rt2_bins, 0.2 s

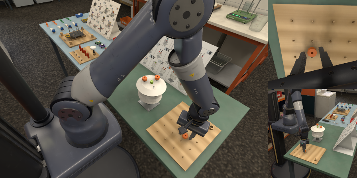R 391 -251 39, -1 1 -100, -30 95 1, 36. Base. Camera 11 -330 644, 45 52 -72, 77 -64 2

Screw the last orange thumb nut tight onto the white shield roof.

0 128 128 124 128 128 128 173 128 128 128
